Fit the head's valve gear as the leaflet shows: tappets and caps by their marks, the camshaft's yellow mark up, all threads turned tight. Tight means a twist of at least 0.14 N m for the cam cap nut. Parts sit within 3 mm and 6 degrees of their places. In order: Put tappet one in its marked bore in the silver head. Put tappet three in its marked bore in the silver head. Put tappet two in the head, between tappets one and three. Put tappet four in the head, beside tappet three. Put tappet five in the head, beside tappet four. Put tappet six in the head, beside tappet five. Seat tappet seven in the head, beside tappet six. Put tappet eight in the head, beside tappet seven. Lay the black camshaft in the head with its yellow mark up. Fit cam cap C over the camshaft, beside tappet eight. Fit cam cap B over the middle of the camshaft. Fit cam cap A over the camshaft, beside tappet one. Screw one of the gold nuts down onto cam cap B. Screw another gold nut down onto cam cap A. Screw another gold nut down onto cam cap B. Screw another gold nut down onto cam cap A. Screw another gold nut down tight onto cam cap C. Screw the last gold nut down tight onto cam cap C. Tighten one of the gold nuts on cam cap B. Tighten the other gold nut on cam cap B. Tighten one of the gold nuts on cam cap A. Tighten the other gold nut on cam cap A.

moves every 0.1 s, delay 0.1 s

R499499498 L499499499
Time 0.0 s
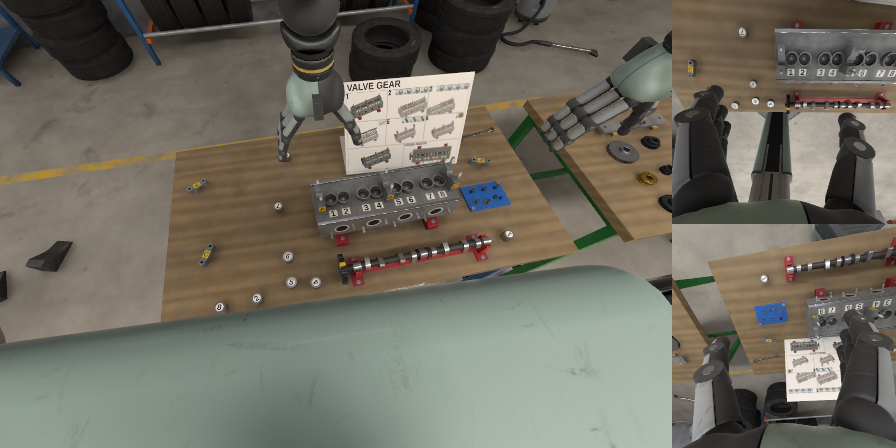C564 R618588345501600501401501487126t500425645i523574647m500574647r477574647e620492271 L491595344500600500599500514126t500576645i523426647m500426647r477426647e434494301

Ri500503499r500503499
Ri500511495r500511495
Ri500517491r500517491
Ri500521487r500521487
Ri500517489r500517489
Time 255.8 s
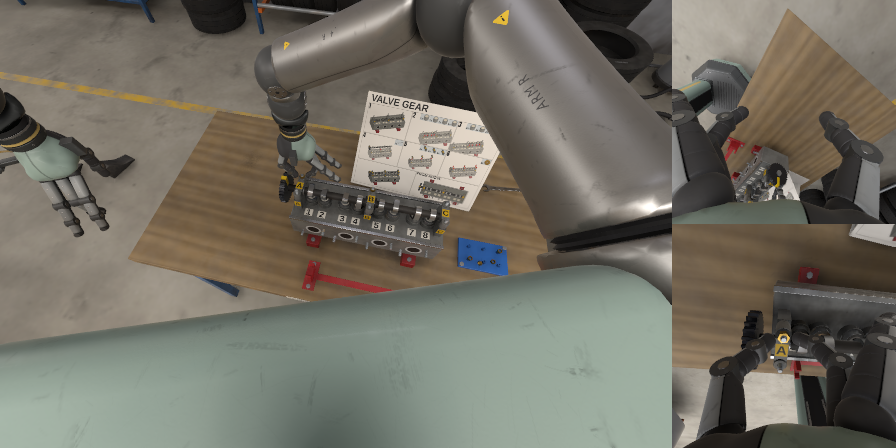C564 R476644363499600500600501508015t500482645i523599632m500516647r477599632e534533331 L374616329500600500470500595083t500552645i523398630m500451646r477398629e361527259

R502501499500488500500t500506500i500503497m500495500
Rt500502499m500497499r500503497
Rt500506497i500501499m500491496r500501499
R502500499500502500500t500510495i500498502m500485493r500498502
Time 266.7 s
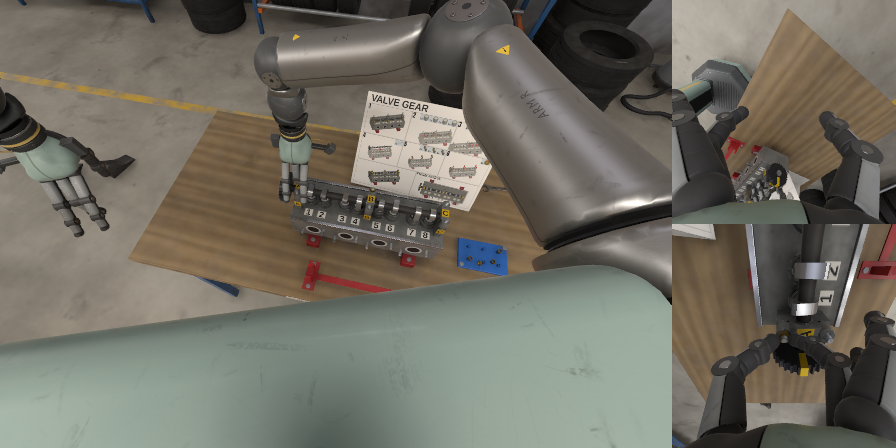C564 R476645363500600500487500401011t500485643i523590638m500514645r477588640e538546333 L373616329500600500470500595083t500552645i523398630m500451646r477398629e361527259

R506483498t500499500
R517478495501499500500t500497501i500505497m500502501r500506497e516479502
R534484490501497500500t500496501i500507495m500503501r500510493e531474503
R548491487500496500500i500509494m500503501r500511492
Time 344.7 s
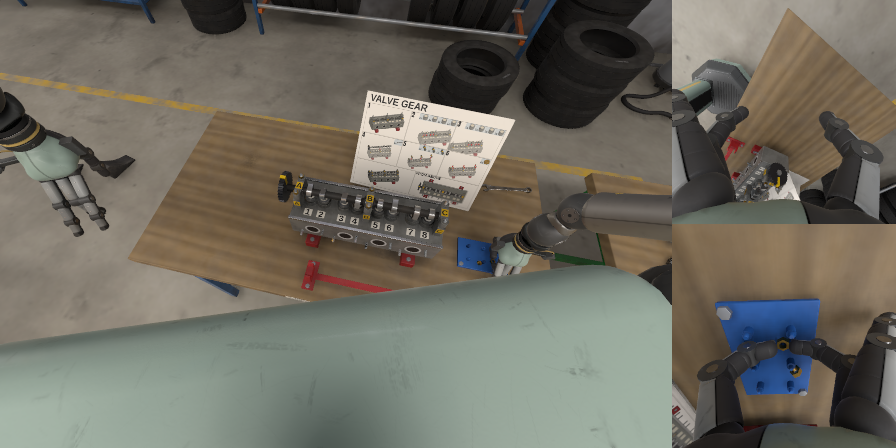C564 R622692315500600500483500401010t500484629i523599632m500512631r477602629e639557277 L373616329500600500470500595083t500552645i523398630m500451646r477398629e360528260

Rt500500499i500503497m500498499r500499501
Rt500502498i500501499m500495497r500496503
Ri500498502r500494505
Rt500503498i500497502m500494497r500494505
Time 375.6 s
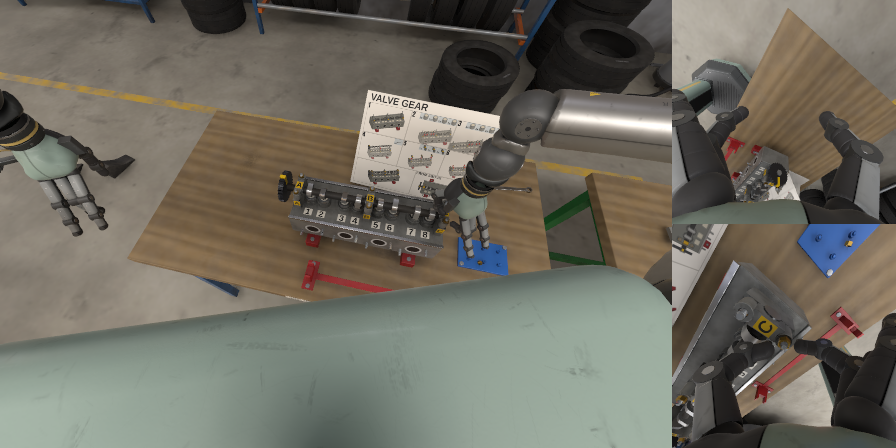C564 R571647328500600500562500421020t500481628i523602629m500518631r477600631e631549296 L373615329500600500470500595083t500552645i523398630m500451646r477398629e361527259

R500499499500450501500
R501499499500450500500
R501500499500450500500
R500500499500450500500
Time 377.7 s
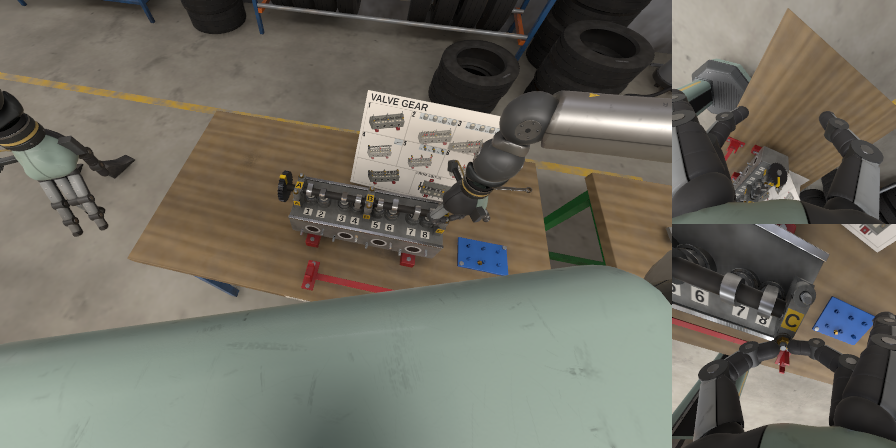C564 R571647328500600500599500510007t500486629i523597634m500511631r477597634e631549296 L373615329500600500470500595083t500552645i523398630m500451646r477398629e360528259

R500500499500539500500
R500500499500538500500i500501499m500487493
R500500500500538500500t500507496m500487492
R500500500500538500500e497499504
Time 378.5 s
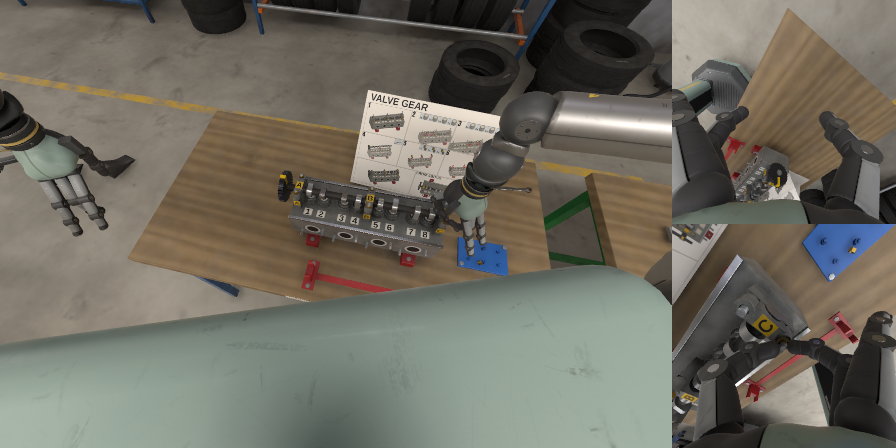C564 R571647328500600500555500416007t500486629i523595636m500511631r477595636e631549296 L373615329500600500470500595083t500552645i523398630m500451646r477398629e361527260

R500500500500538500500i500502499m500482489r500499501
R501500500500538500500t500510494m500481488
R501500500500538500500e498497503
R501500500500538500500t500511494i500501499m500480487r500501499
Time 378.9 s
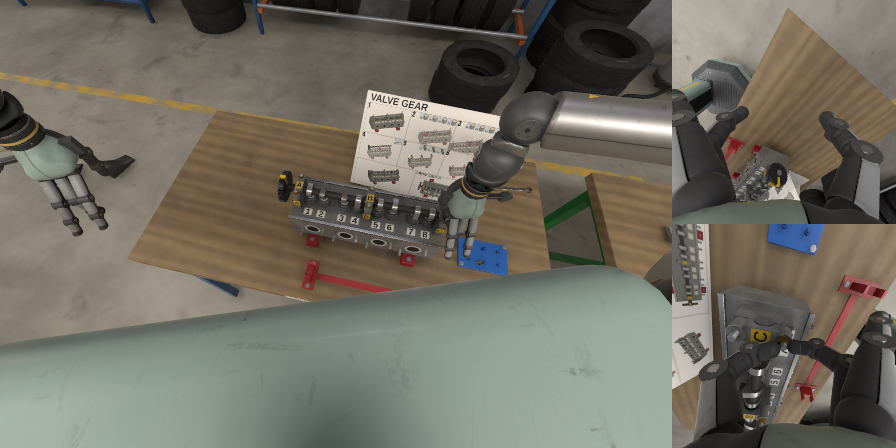C564 R571647328500600500500500400007t500486629i523595636m500511631r477595636e631550296 L373615329500600500470500595083t500552645i523398630m500451646r477398629e361527260

R501500500500530500500t500511493i500499501m500479486r500501499
R501500500500515500500
Rt500512492i500498502m500478484r500501499
Rt500513492i500499500m500477484
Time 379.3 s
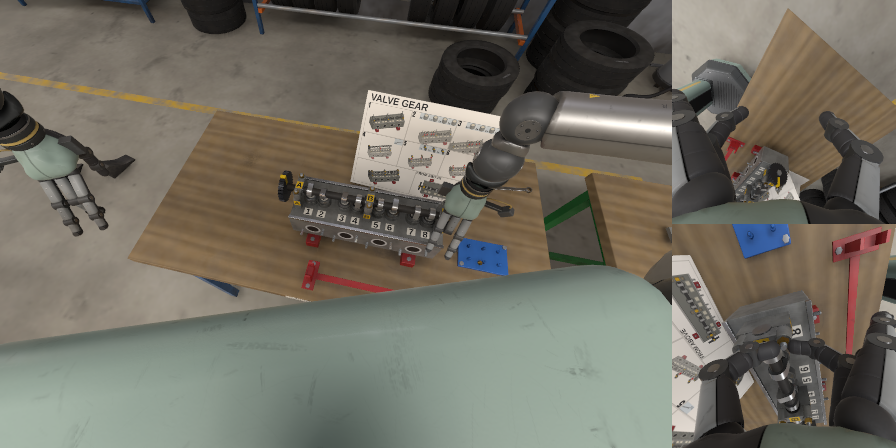C564 R571647328500600500460500408007t500486629i523595636m500511631r477593637e631550296 L373615329500600500470500595083t500552645i523398630m500451646r477398629e361527260

hold
R501500500500503500500t500513491i500499500m500476482
R501500500500509500500t500514491i500495503m500475482r500503498
R501500500500513500500
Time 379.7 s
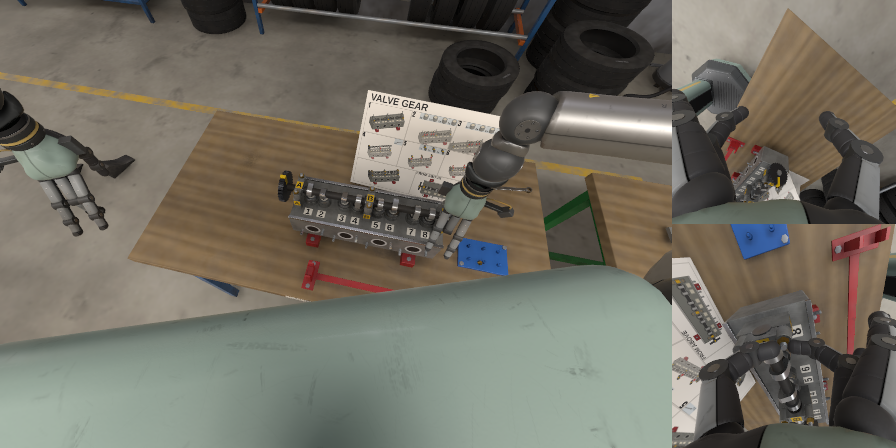C564 R571647328500600500458500409007t500487629i523593636m500511631r477591638e631550296 L373615329500600500470500595083t500552645i523398630m500451646r477398629e361528260

R501500500500514500500t500515490i500494504m500474480
R501500500500514500500
R501500499500514500500m500473479r500499500
R501500499500514500500
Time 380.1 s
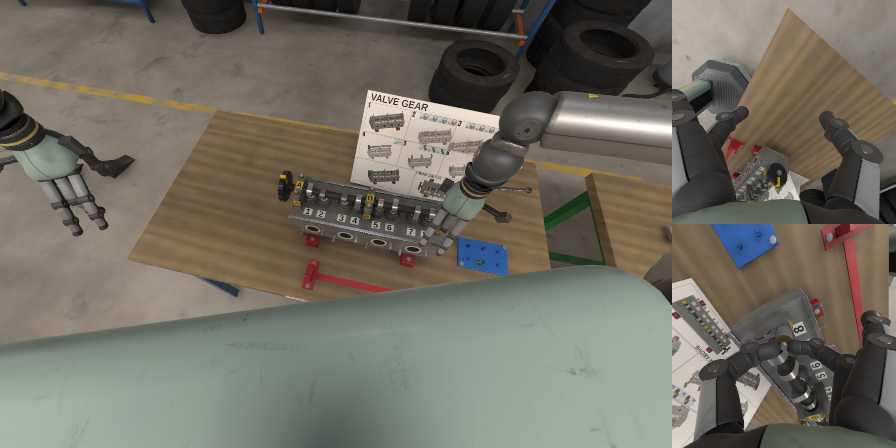C564 R571647328500600500441500419007t500487629i523587640m500511631r477594637e631550296 L373615329500600500470500595083t500552645i523398630m500451646r477398629e361528260

R501500500500513500500t500516489i500498501m500472478
R501500500500513500500t500517488m500472476r500496503
R501500499500514500500m500471476r500493504
R501500499500511500500
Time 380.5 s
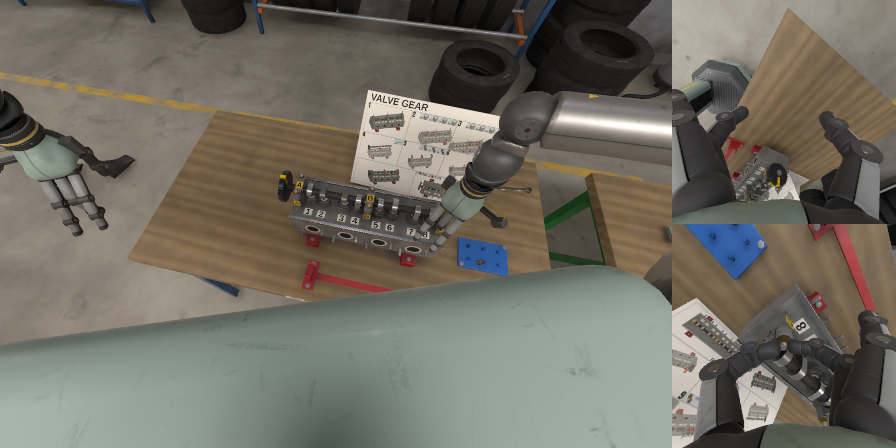C564 R571647328500600500426500433007t500487629i523585641m500511631r477592638e631550296 L373615329500600500470500595083t500552645i523398630m500451646r477398629e361527260

R501500499500505500500t500518487i500499501m500470474r500497502
Ri500498501r500497501
Rt500519486m500469473r500497501
hold
Ri500499501m500468472r500499501
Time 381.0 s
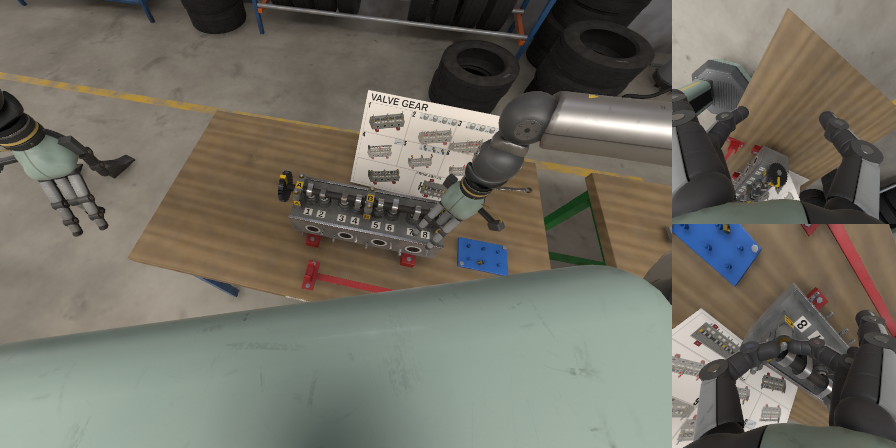C564 R571647328500600500420500440007t500487629i523583643m500511631r477583642e631551296 L373615329500600500470500595083t500552645i523398630m500451646r477398629e361527259

Rt500520485i500499501m500468471r500499501
R501500499500503500500i500498501m500467470
R501500499500507500500
R501500499500509500500t500521484m500466468r500498501
R501500499500509500500
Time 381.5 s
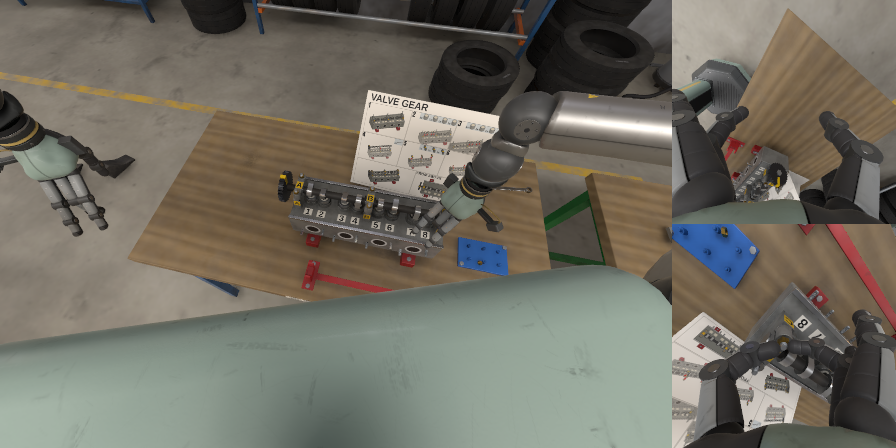C564 R571647328500600500416500446007t500487629i523581644m500511631r477582643e631551296 L373615329500600500470500595083t500552645i523398630m500451646r477398629e361527259

R501500499500510500500t500522483i500499500m500466467r500498501
R501500499500510500500m500465466r500498501
R501500499500508501500
Rt500523482i500499501m500465464r500498501
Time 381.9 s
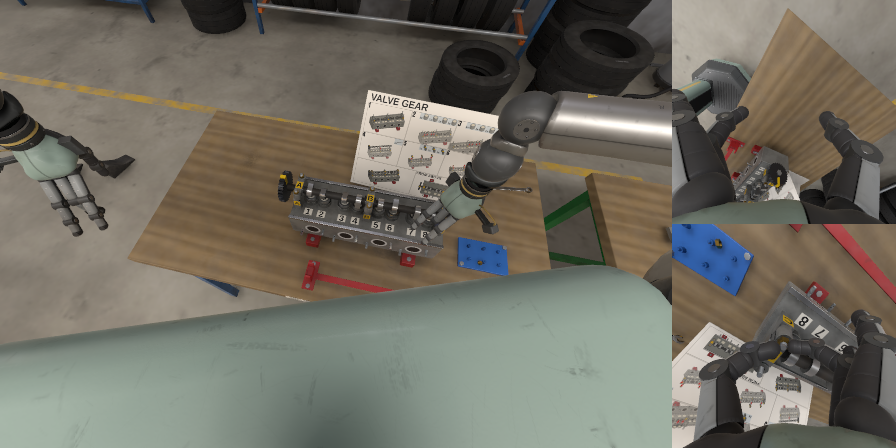C564 R571647328500600500410500457007t500487629i523580644m500511631r477580644e631551296 L373615329500600500470500595083t500552645i523398630m500451646r477398629e361527259

hold
hold
Rt500513491i500499500m500477484
Rt500499500i500500499m500499500r500501500
Ri500501499m500500501
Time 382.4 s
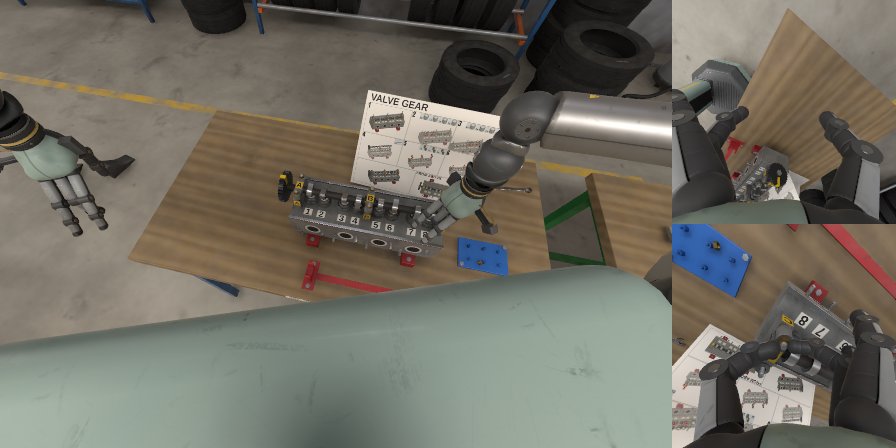C564 R571647328500600500409500459007t500487629i523579645m500511631r477579645e631551296 L373615329500600500470500595083t500552645i523398630m500451646r477398629e361527259

Rt500499500m500501500
Rt500498500
Rm500502500
Rt500494500i500502499m500506500r500501499
Rt500493500i500511494m500510499r500511494
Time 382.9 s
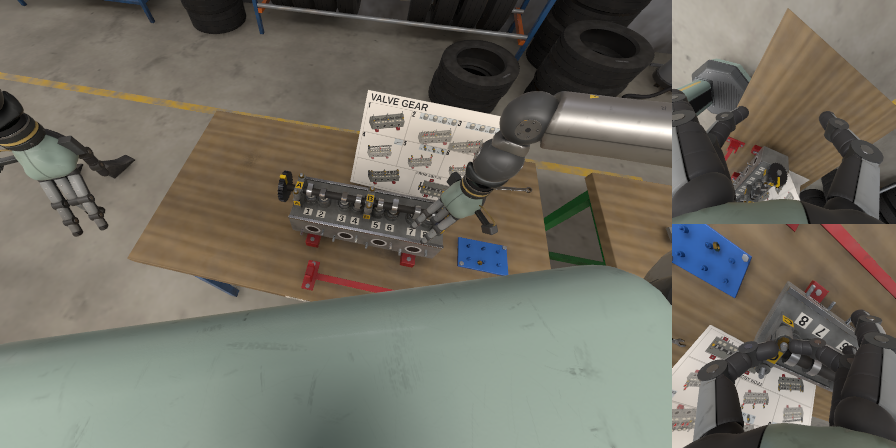C564 R571647328500600500409500459010t500485629i523580644m500513632r477580645e631551296 L373615329500600500470500595083t500552645i523398630m500451646r477398629e361528259

Ri500513492m500508499r500513492
Rt500497500i500513492m500503499r500513492
Ri500511493r500509493
Rr500510492
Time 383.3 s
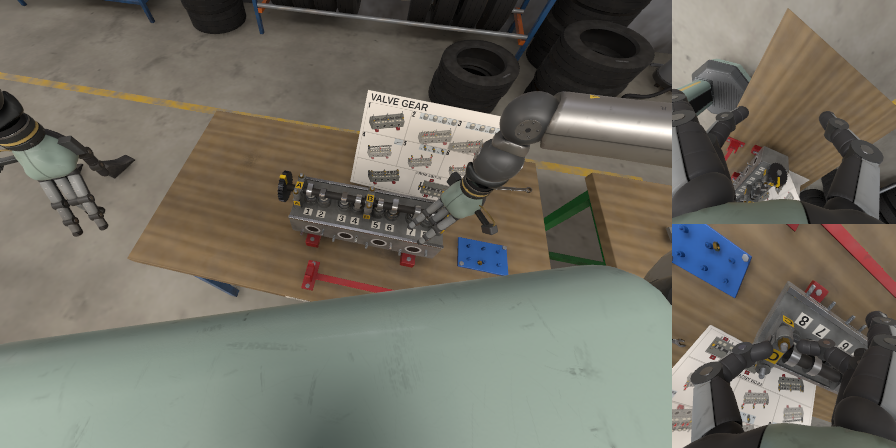C564 R571647328499600500409500459024t500479629i523593636m500521631r477593637e631551296 L373615329500600500470500595083t500552645i523398630m500451646r477398629e361527259

R500494499i500507495r500508493
R501484499500500499500i500504496e500490502
R507483497500495499500i500503497e503486497
R517492493500485500500e510492485
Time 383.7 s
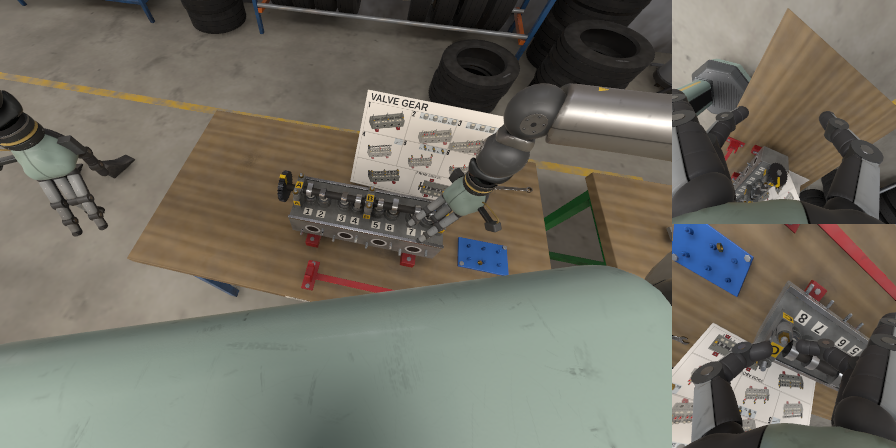C564 R571643328500600500409500458023t500479629i523601631m500520630r477601630e631549295 L373615329500600500470500595083t500552645i523398630m500451646r477398629e360527259

R524505490500477500500i500504496
R527517490500472500500i500504496
R529527490500469500500r500501500
R530534489500468500500
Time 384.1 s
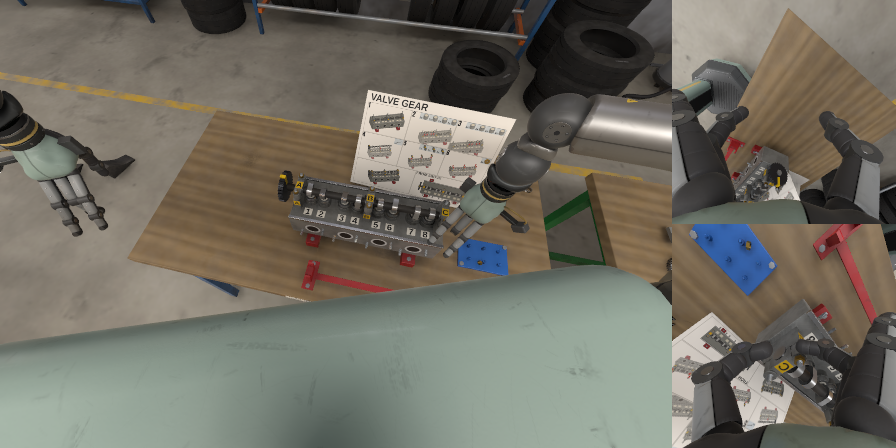C564 R581647325500600500430500429023t500479629i523599632m500520630r477602629e636548287 L373615329500600500470500595083t500552645i523398630m500451646r477398629e360528260

R531537488500467500500
R532538487500466500500
R532537487501467501500
R532538487501467501500
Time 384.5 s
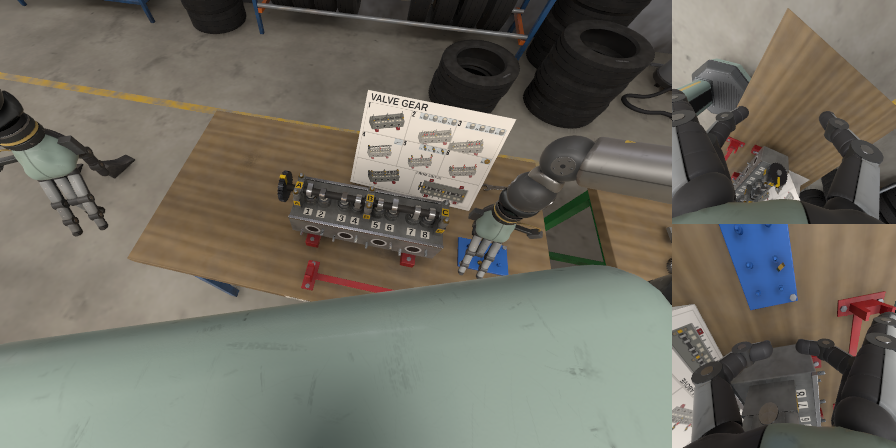C564 R595664320500600499472499404023t500479629i523599633m500520630r477603629e640552278 L373615329500600500470500595083t500552645i523398630m500451646r477398629e360527259

R531536488501468500500
R529533489501469500500i500504496
R523528491500475500500
R514520494500485500500
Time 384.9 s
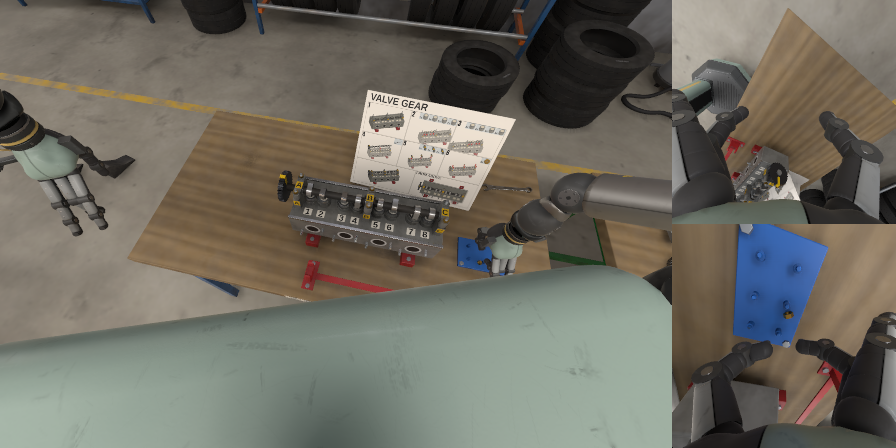C564 R609679315500600500518500402023t500479629i523599633m500520630r477603629e641554273 L373615329500600500470500595083t500552645i523398630m500451646r477398629e360527260

R505511497501493500500
R501503498501497500500i500504496
hold
R500499499
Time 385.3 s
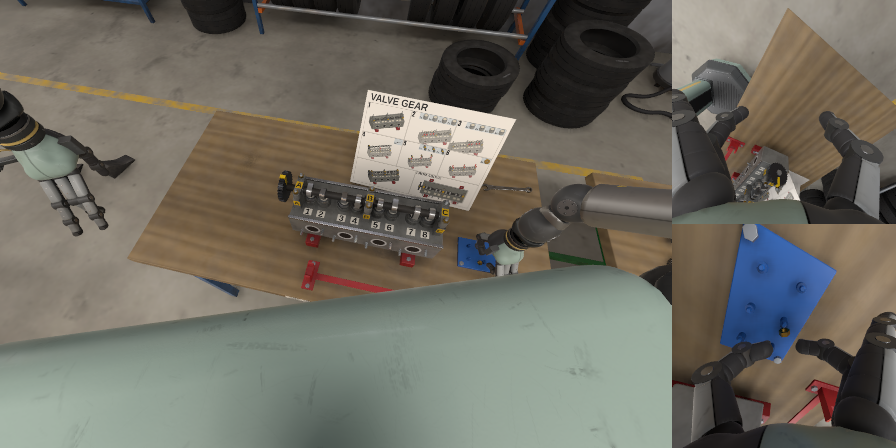C564 R611684314500600500528500404023t500479629i523598633m500520630r477603629e641556274 L373615329500600500470500595083t500552645i523398630m500451646r477398629e360527260

hold
R497498504501500501500i500504496
R493496511502500503500
R489494518503500505500
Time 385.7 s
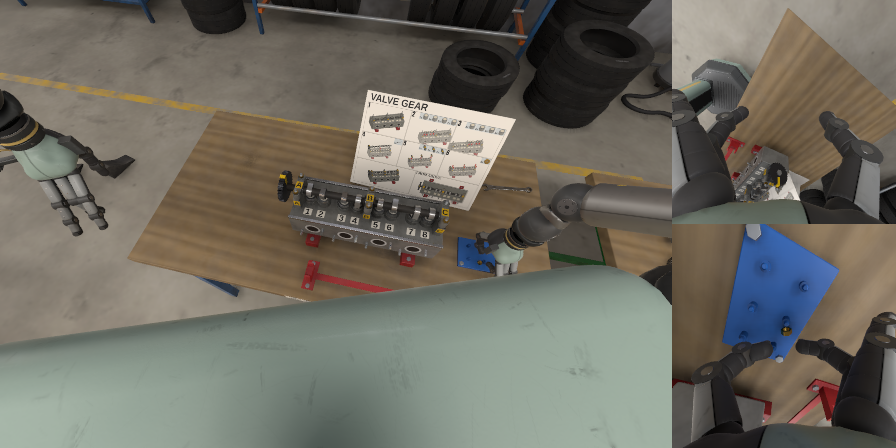C564 R610683315499600501528501404023t500479629i523598633m500520630r477603629e641555274 L373615329500600500470500595083t500552645i523398630m500451646r477398629e360527260

R486492523504500506500
R485492525505500507500i500504496
R485492525505500507500
R486492523504499506500
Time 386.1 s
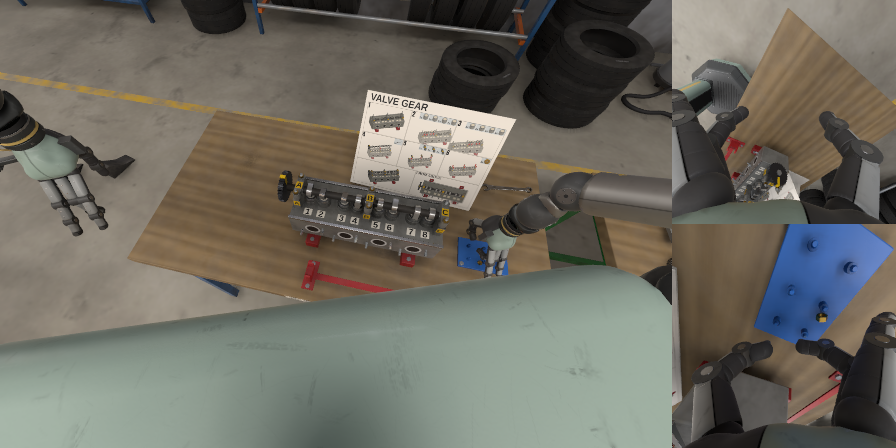C564 R604680326490599507528510404023t500479629i523598633m500520630r477603629e640555276 L373615329500600500470500595083t500552645i523398630m500451646r477398629e360527260

R487493521504499506500
R490496516504500505500i500504496
R494501510502500503500
R496505505
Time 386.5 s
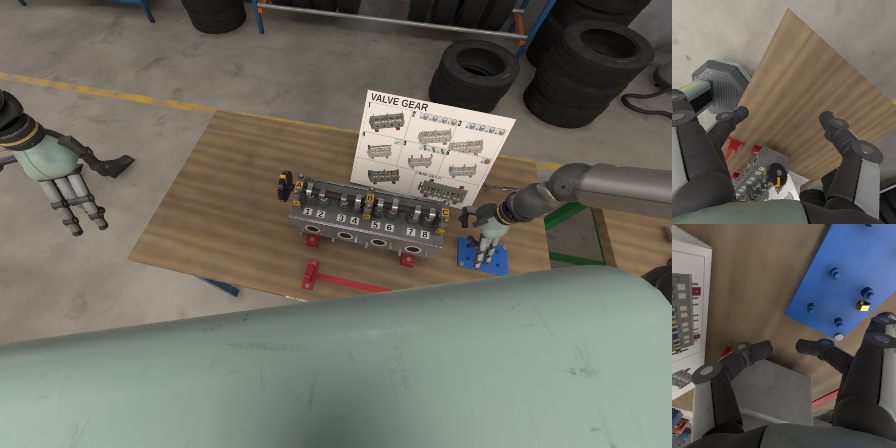C564 R599678334482598512528517405023t500479629i523598634m500520630r477603629e639556278 L373615329500600500470500595083t500552645i523398630m500451646r477398629e360527260

R498509502
R500510500i500504496
R500508499
R499505499
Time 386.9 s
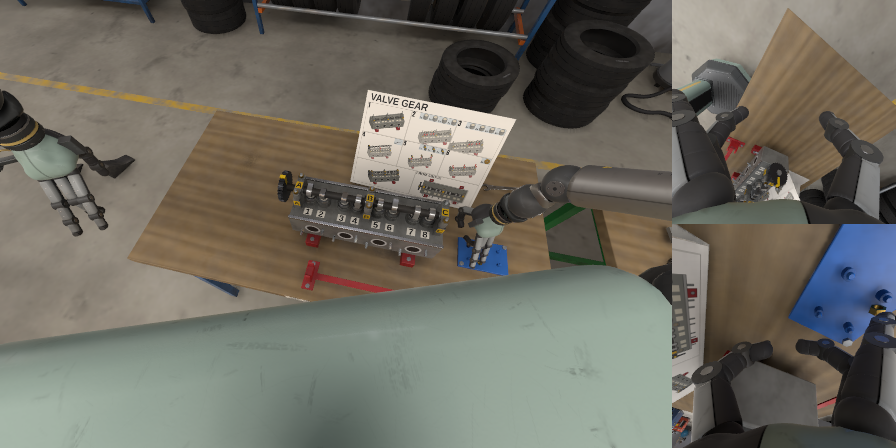C564 R598682336482598512528517405023t500479629i523597634m500520630r477603629e638558281 L373615329500600500470500595083t500552645i523398630m500451646r477398629e360527259

R498502498
R497500497i500504497
R496499497i500505496
R496500497
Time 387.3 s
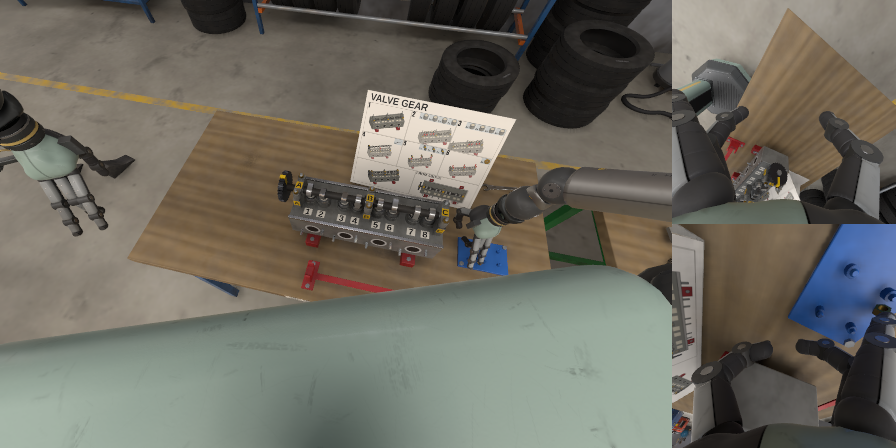C564 R597683335482598512528517405023t500479629i523598633m500520630r477603629e637558282 L373615329500600500470500595083t500552645i523398630m500451646r477398629e360527260

R496500498i500505496
R496501498i500502498
R495501498
R496497498
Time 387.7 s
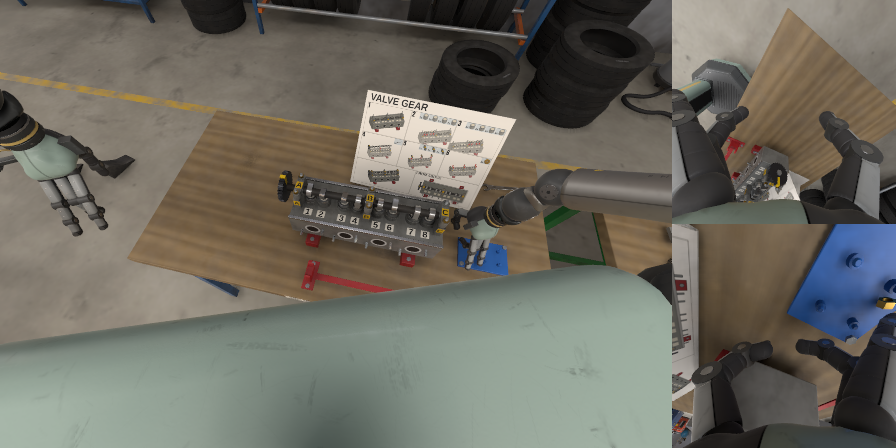C564 R595684335482598512528517405023t500479629i523602630m500520630r477603629e637559282 L373615329500600500470500595083t500552645i523398630m500451646r477398629e360527260

R498489499i500502498
R501486497
R504489494500500499500
R508494489499500497500
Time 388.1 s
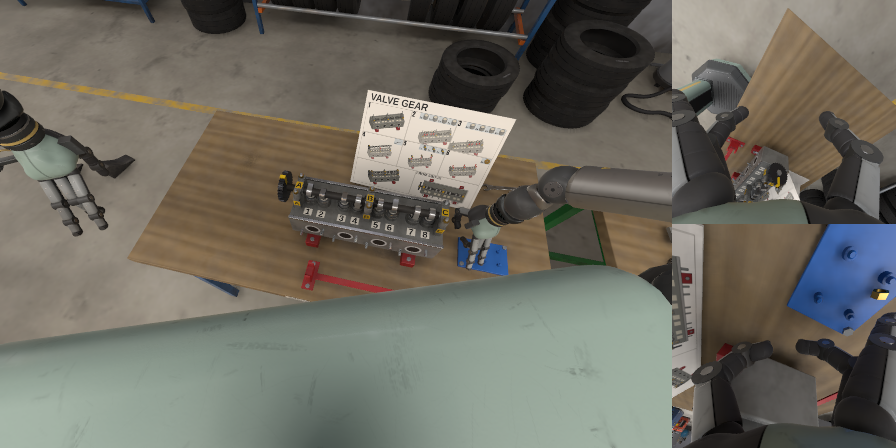C564 R595680334482598512528517405023t500479629i523601631m500520630r477603629e638557281 L373615329500600500470500595083t500552645i523398630m500451646r477398629e360527259

R512500483497501496500
R515504477496501495500
R517506475495500494500
R517506475495500493500
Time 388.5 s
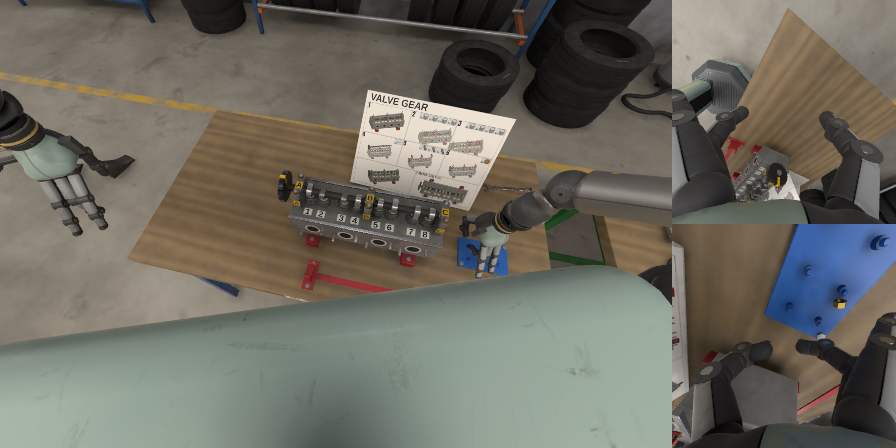C564 R601681326489599508528511405023t500479629i523601631m500520630r477603629e639556277 L373615329500600500470500595083t500552645i523398630m500451646r477398629e360527260

R517506475496500493500
R515505476496500494500
R512504480497500495500
R508503486498501497500
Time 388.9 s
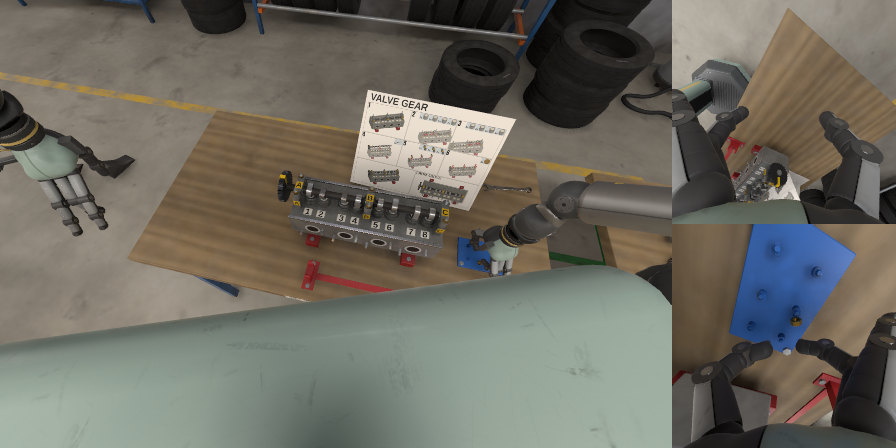C564 R608683316498600501528502404023t500479629i523601631m500520630r477603629e640556275 L373615329500600500470500595083t500552645i523398630m500451646r477398629e360527260

R504501493
hold
hold
hold
hold
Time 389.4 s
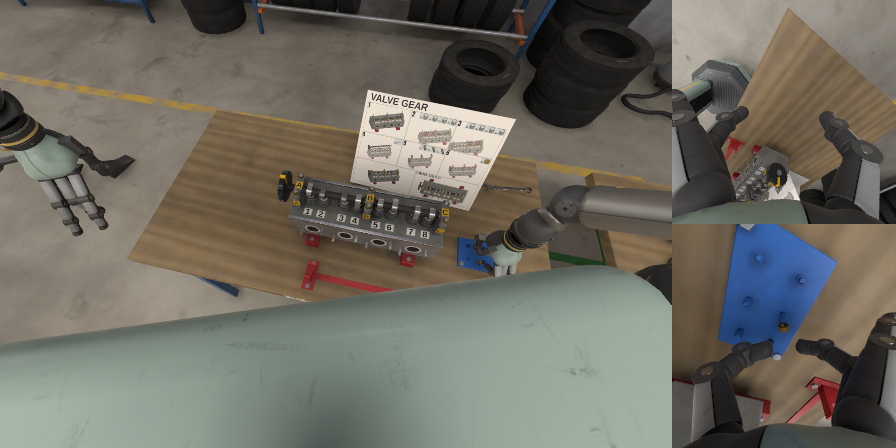C564 R609684313500600500528500404023t500479629i523601631m500520630r477603629e641556274 L373615329500600500470500595083t500552645i523398630m500451646r477398629e360527260

R500498509502500499500
R499496520504500498500e498498510
R499494527506500497500e496499513
R499493529507500497500
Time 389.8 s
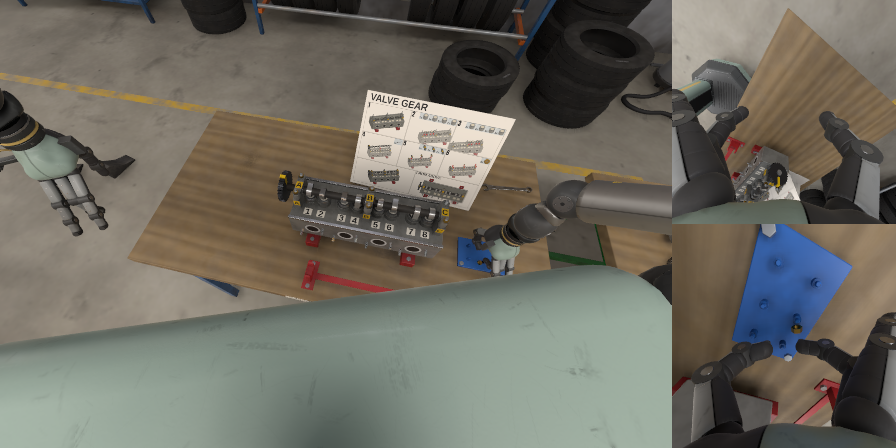C564 R609682321502600505528505404023t500479629i523601631m500520630r477603629e640556277 L373615329500600500470500595083t500552645i523398630m500451646r477398629e360527260

R499493530507500497500
R500493530507501497500
R500493527507501497500
R500494524507500497500
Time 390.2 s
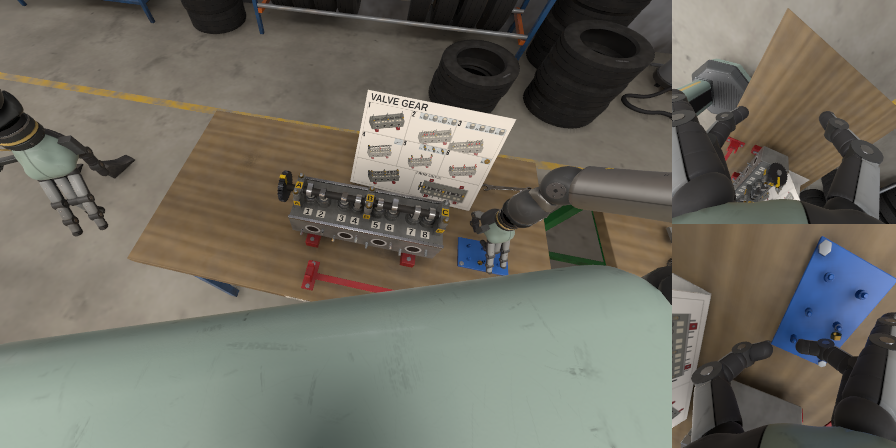C564 R609680333506599514527512405023t500479629i523601631m500520630r477603629e639556280 L373615329500600500470500595083t500552645i523398630m500451646r477398629e360527260

R499498517505500498500
R499503510
R500508505
R500510501
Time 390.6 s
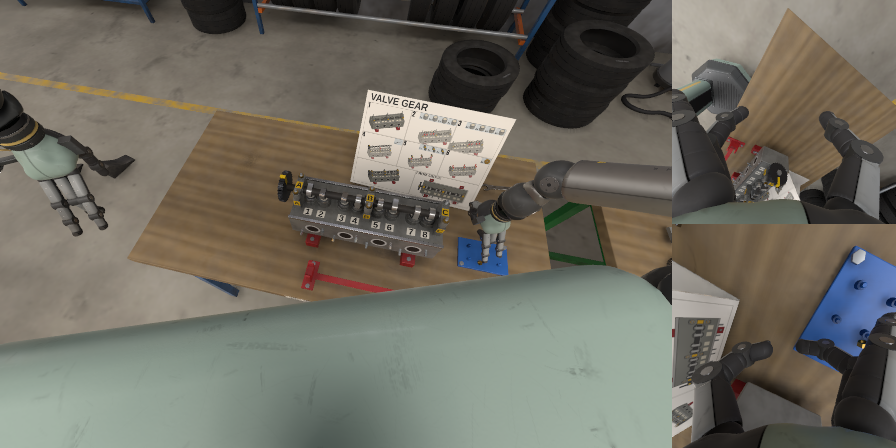C564 R609680340508598520527517405023t500479629i523601631m500520630r477603629e637557283 L373615329500600500470500595083t500552645i523398630m500451646r477398629e360527260

R500509499
R500507499501500500500
hold
hold
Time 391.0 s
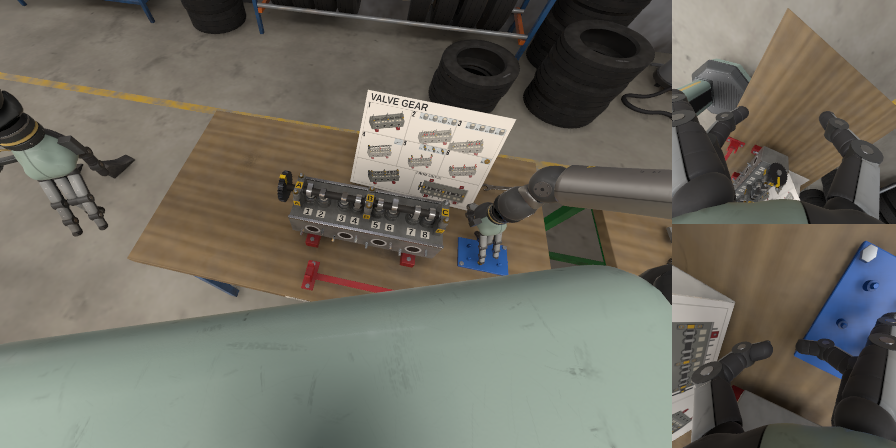C564 R609684340509598520528517405023t500479629i523601631m500520630r477603629e636559285 L373615329500600500470500595083t500552645i523398630m500451646r477398629e360527259

hold
R499500498
R498499498
R497499498
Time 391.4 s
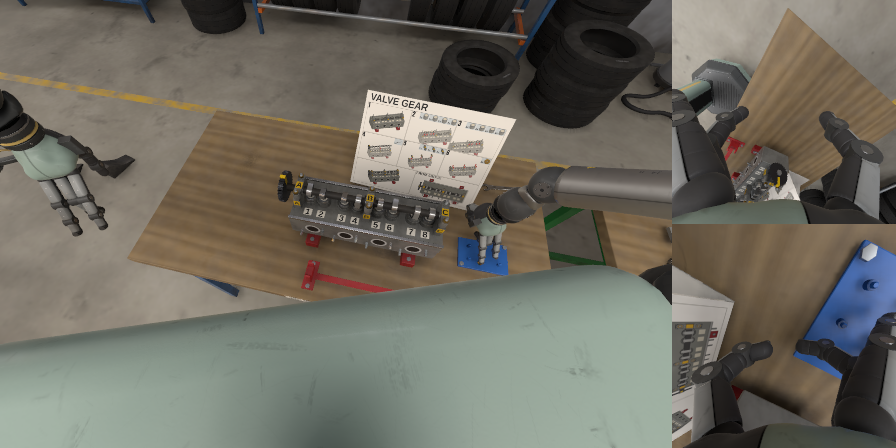C564 R609684340509598520528517405023t500479629i523601631m500520630r477603629e636559285 L373615329500600500470500595083t500552645i523398630m500451646r477398629e360527259

R496500498
R495500498
R495500498
R496501498
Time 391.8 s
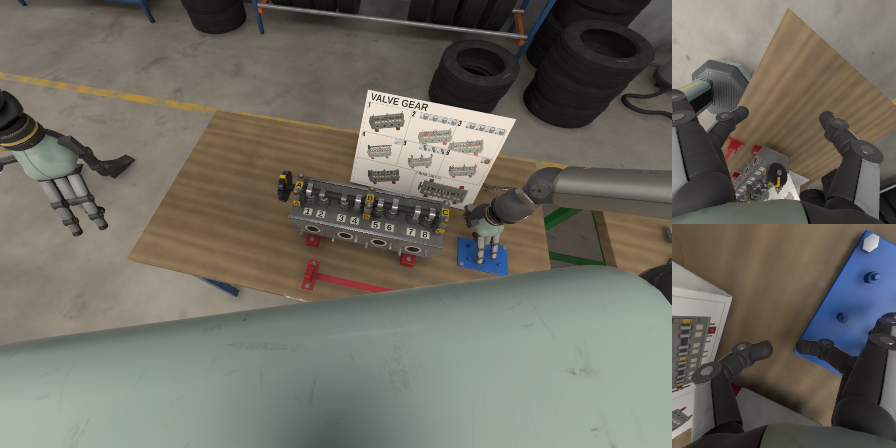C564 R607684340509598520527517405023t500479629i523601631m500520630r477603629e636559285 L373615329500600500470500595083t500552645i523398630m500451646r477398629e360527259

R496500498
R497493498
R499487498
R501487495499501500500
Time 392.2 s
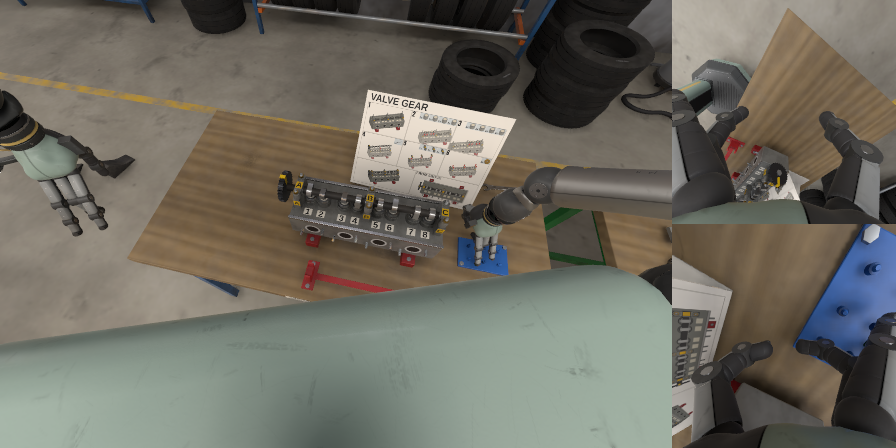C564 R606683339509598520528517405023t500479629i523601631m500520630r477603629e636559285 L373615329500600500470500595083t500552645i523398630m500451646r477398629e360527259

R502491490498501501500
R503497482496500502500
R504502475494499502500
R505505471493499502500
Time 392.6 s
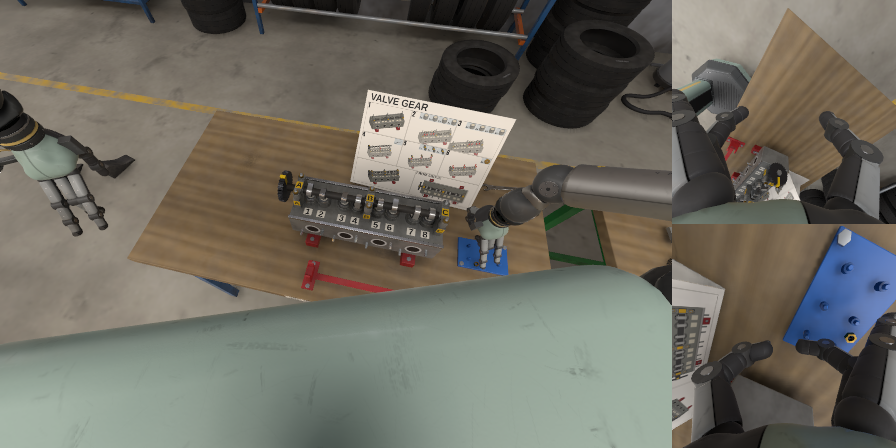C564 R606680333507598516527514405023t500479629i523601631m500520630r477603629e638557282 L373615329500600500470500595083t500552645i523398630m500451646r477398629e360527259

R505505470493500503500
R505505469493500503500
R504504470493499503500
R504504474494499503500
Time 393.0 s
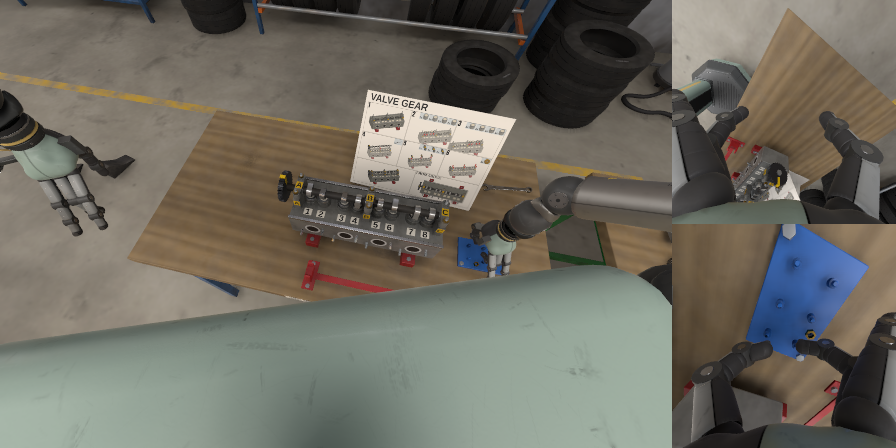C564 R608683320503600505527504404023t500479629i523601631m500520630r477603629e639557277 L373615329500600500470500595083t500552645i523398630m500451646r477398629e360527260

R503503480496500502500
R502501489498500501500
hold
hold
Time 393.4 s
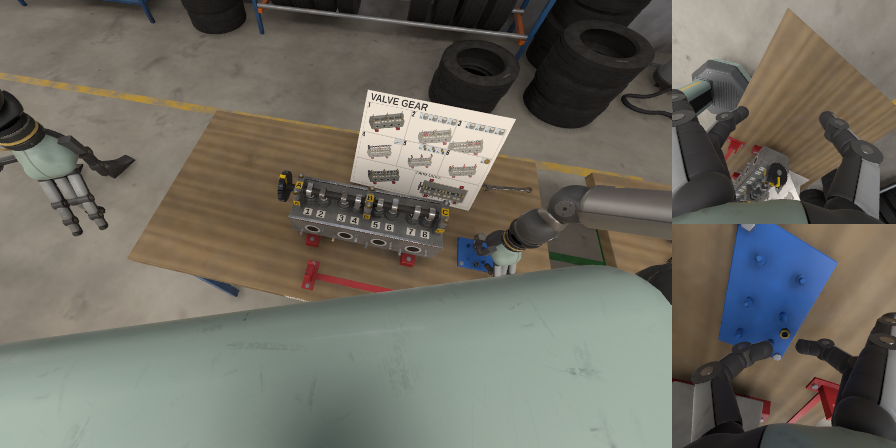C564 R609684314500600500528500404023t500479629i523601631m500520630r477603629e641556274 L373615329500600500470500595083t500552645i523398630m500451646r477398629e360527260

hold
R498504498
R497509498499500500500
R498511498e496502513
R499512499
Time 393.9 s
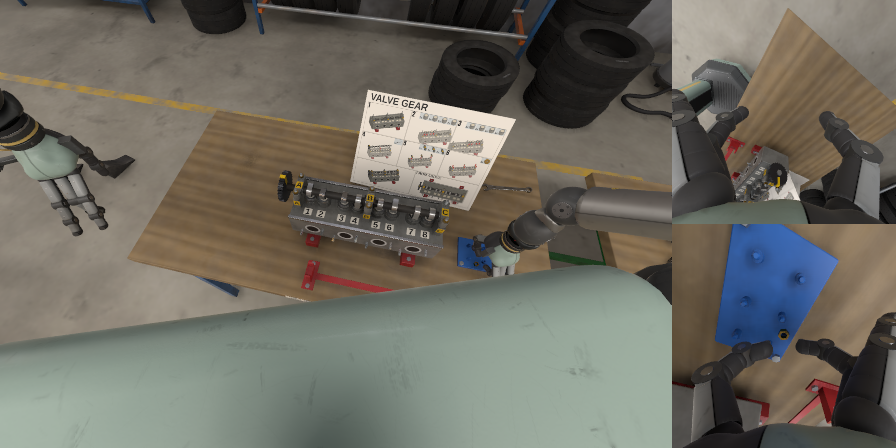C564 R609686313500600500528499404023t500479629i523601631m500520630r477603629e640557276 L373615329500600500470500595083t500552645i523398630m500451646r477398629e360527260

R501511500
R500511498
R500506499
hold
